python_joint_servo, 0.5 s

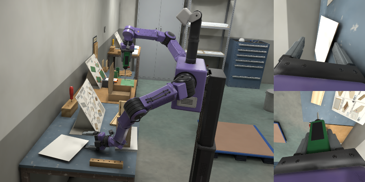R joints 137 49 61 98 65 123 -117, 504 -286 449, 10 -21 -97, 91 43 0, 46. L joints 74 39 44 87 -61 74 38, 603 244 52, 98 -10 -19, -19 2 -98, 81. Torso joints 826. Base. Camera 100 1570 878, 15 -93 -33, -98 -19 7
right.servo_j([2.399, 0.856, 1.069, 1.713, 1.128, 2.149, -2.038])
right.gripper.move(0.046)
left.servo_j([1.286, 0.679, 0.761, 1.512, -1.059, 1.291, 0.657])
left.gripper.move(0.081)
torso.move(0.826)
base.move(0.000, 0.000, 0.000)

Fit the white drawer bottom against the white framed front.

right.servo_j([2.398, 0.851, 1.069, 1.706, 1.129, 2.150, -2.041])
right.gripper.move(0.036)
left.servo_j([1.284, 0.643, 0.770, 1.439, -1.023, 1.233, 0.700])
left.gripper.move(0.082)
